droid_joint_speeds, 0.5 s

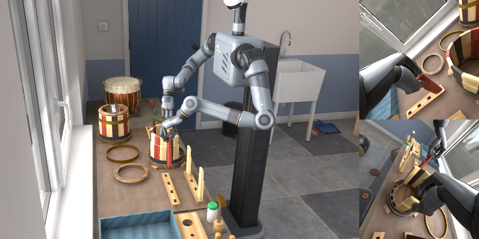R joints 12 56 -50 129 49 -51 -11, 389 -79 222, -1 0 -100, 33 94 0, 26, tips 17 25 123, 25 68 124, 6 68 124, -13 40 66. L joints -10 33 -29 126 3 -67 34, 454 184 236, 1 0 -100, -99 12 -1, 5, tips 17 -34 123, 25 -58 123, 6 -55 125, -13 -42 56. Torso joints 837. Base. Camera 794 1618 980, -24 -89 -40, -97 25 3

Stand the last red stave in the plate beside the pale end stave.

[-0.82, 0.09, 0.45, 0.26, -0.86, 0.07, 0.89, 0.72, 0.000, 0.000, 0.000, 0.000, 0.000, 0.000, 0.000, 0.000, 0.000, 0.000, 0.000, 0.000, -0.16, 0.39, -0.34, 0.39, 0.34, 0.31, -0.65, 1.00, -0.001, 0.001, 0.003, 0.000, 0.000, 0.000, 0.000, 0.002, -0.001, 0.000, -0.002, 0.000, 0.001, 0.000, 0.000, 0.000]
